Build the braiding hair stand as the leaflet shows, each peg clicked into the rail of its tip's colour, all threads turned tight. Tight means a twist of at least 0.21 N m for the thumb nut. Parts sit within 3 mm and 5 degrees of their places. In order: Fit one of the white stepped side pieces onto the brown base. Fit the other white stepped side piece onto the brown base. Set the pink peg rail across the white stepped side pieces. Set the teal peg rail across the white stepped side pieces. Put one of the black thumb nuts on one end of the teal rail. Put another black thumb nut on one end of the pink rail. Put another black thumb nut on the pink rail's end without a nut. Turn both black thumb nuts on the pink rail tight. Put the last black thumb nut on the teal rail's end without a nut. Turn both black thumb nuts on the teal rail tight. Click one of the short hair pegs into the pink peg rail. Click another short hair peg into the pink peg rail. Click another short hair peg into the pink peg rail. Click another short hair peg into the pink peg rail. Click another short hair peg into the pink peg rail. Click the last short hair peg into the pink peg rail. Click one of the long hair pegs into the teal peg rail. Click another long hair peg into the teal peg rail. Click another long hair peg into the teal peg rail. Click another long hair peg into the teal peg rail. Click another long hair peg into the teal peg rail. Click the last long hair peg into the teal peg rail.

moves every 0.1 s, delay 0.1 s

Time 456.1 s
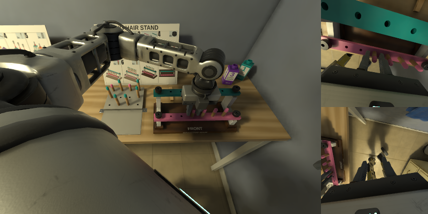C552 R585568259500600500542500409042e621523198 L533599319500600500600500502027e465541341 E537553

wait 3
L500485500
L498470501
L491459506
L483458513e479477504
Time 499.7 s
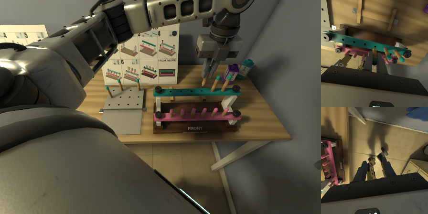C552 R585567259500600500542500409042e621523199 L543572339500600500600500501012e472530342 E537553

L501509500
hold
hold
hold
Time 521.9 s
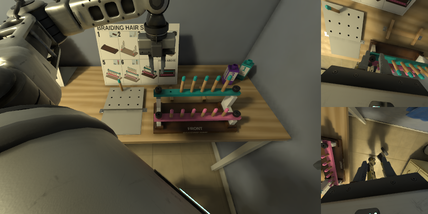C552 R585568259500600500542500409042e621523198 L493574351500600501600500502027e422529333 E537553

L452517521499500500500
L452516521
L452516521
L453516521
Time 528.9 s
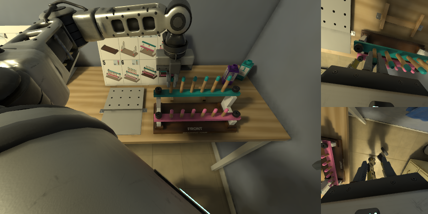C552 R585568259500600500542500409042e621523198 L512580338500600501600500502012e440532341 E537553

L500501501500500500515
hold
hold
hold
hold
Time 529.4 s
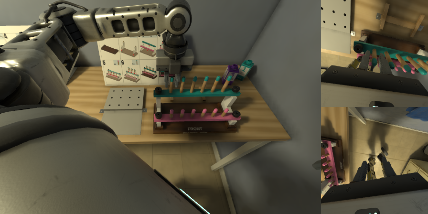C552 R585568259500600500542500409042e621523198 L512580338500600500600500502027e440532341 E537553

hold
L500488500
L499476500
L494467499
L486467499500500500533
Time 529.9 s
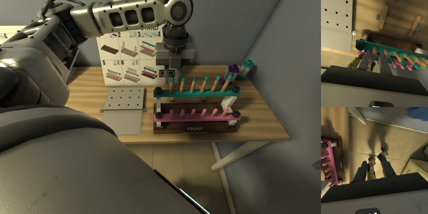C552 R585568259500600500542500409042e621523198 L511571338500600501600500502027e440529341 E537553

L472476499
L460488498
L452496497
L450499497
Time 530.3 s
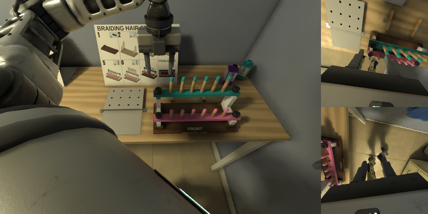C552 R585568259500600500542500409042e621523198 L495564337500600501600500502060e425527335 E537553

L451500497
L454500498499500501500
L464500499
L476500499
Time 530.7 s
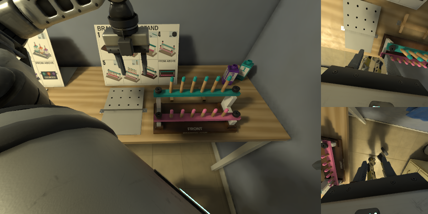C552 R585568259500600500542500409042e622523198 L476564337500600500600500502060e407527323 E537553

L489501499
L497500500
hold
hold
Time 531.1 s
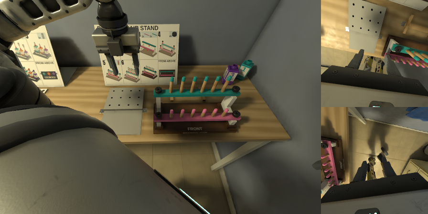C552 R585568259500600500542500409042e621523198 L473564336500600500600500502060e405527320 E537553

hold
hold
hold
hold
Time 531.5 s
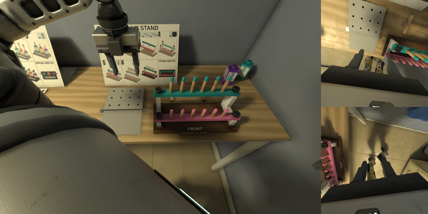C552 R585568259500600500542500409042e621523198 L473564336500600500600500502060e405527320 E537553

hold
hold
hold
hold
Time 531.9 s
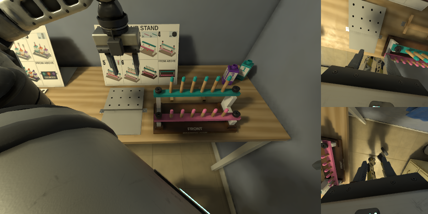C552 R585568259500600500542500409042e621523198 L473564336500600500600500502060e405527320 E537553

done
